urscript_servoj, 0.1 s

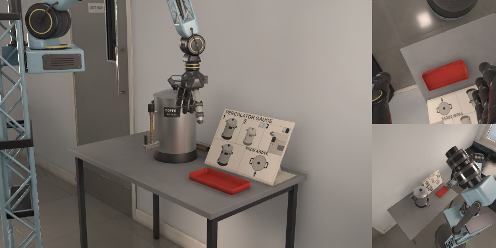R joints 28 44 12 119 -25 19 -85, 586 -169 1112, 0 0 -100, 0 100 0, 152, tips 0 -92 176, 30 90 178, 0 90 178, -30 90 178. Torso joints 838. Base. Camera -26 -1867 1519, 32 92 -24, 95 -33 0
servoj([0.4857, 0.7602, 0.2068, 2.0850, -0.4389, 0.3366, -1.4896])
rq_move(0)
set_thumb([0.000, -0.092, 0.176])
set_index([0.030, 0.090, 0.178])
set_middle([0.000, 0.090, 0.178])
set_ring([-0.030, 0.090, 0.178])
set_torso([0.838])
set_base([0.000, 0.000, 0.0000])

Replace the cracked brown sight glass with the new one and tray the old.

servoj([0.4862, 0.7596, 0.2074, 2.0847, -0.4383, 0.3379, -1.4895])
set_thumb([0.000, -0.091, 0.176])
set_index([0.030, 0.089, 0.178])
set_middle([0.000, 0.089, 0.178])
set_ring([-0.030, 0.089, 0.178])
